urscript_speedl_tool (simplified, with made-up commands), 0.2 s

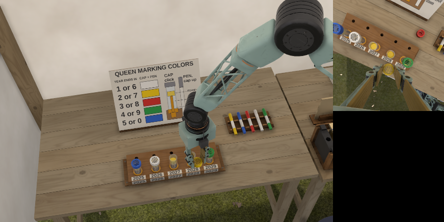R 44 1397 883, 0 100 0, 90 0 43, 41. Base. Camera 1540, -5 77 64, 100 6 0

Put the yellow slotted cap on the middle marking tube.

speedl(in_tool([0.159, -0.143, -0.040, 0.01, 0.00, -0.58]), a=5)
rq_move(225)
set_base([0.000, 0.000, 0.00])
